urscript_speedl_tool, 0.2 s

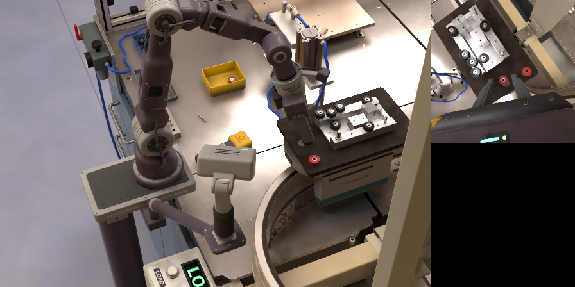R 167 1223 1160, 29 96 1, 1 0 -100, 43. Camera 1457, -3 74 68, 100 4 0

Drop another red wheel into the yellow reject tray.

speedl(in_tool([-0.011, 0.002, 0.072, 0.00, 0.00, 0.00]), a=5)
rq_move(155)
